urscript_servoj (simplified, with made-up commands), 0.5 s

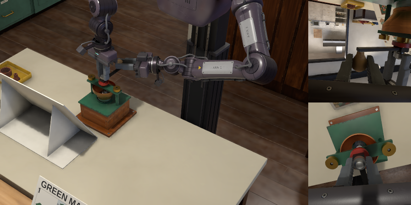R joints 104 23 -113 99 -71 10 -11, 468 -77 204, 0 0 -100, -6 -100 0, 22. L joints 49 45 -110 119 32 -7 42, 374 -84 206, 48 -87 -12, 88 48 0, 25. Torso joints 814. Base. Camera 1402 937 1200, -60 -49 -63, -65 76 3
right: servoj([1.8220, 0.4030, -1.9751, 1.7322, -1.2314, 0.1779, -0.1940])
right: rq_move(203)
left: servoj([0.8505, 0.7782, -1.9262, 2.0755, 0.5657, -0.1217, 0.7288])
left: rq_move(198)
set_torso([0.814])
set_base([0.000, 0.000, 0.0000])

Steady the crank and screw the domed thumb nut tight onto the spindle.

right: servoj([1.8189, 0.4050, -1.9704, 1.7316, -1.2356, 0.1721, 0.9215])
right: rq_move(224)
left: servoj([0.8510, 0.7782, -1.9262, 2.0756, 0.5650, -0.1201, 0.7294])
left: rq_move(219)
set_base([0.000, 0.000, -0.0002])
